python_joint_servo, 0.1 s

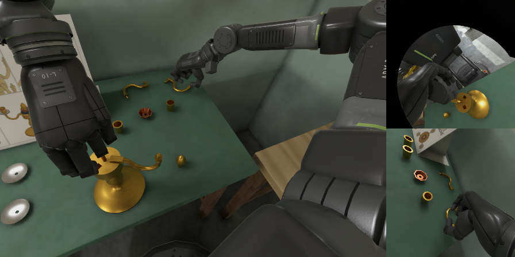R joints -37 114 25 96 117 -28 -25, 533 -399 63, 6 -5 -100, 85 53 2, 11, tips 17 28 107, 18 66 108, 6 43 74, -10 40 66, -22 39 60. L joints 112 4 -82 85 139 -109 -99, 333 -33 230, 0 0 -100, 98 -19 0, 20, tips 15 -29 125, 23 -65 126, 6 -64 125, -10 -40 66, -21 -39 59. Torso joints 185. Base. Head -39 45. Camera 134 -54 500, 43 -44 -79, -62 -78 10
right.servo_j([-0.653, 1.983, 0.442, 1.684, 2.035, -0.486, -0.434])
right.gripper.move(0.011)
right.move_thumb(0.017, 0.028, 0.107)
right.move_index(0.018, 0.066, 0.108)
right.move_middle(0.006, 0.043, 0.074)
right.move_ring(-0.010, 0.040, 0.066)
right.move_little(-0.022, 0.039, 0.060)
left.servo_j([1.949, 0.075, -1.431, 1.490, 2.426, -1.895, -1.726])
left.gripper.move(0.020)
left.move_thumb(0.015, -0.029, 0.125)
left.move_index(0.023, -0.065, 0.126)
left.move_middle(0.006, -0.064, 0.125)
left.move_ring(-0.010, -0.040, 0.066)
left.move_little(-0.021, -0.039, 0.059)
torso.move(0.185)
base.move(0.000, 0.000, 0.000)
head.move(-0.681, 0.791)

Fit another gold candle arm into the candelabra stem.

right.servo_j([-0.762, 2.080, 0.416, 1.561, 2.069, -0.385, -0.243])
right.move_index(0.018, 0.065, 0.108)
right.move_little(-0.021, 0.039, 0.060)
left.servo_j([1.949, 0.075, -1.431, 1.492, 2.427, -1.895, -1.725])
left.move_index(0.023, -0.065, 0.125)
